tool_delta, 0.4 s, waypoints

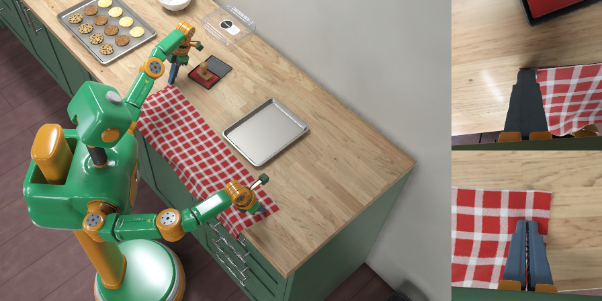R 82 1511 788, 37 90 24, 54 1 -84, 2. L -242 1513 1340, -31 93 -22, 57 0 -82, 0. Camera 2439, -2 83 56, 100 2 0

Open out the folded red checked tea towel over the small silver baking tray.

R501504501500500500504 L503500503500500500501
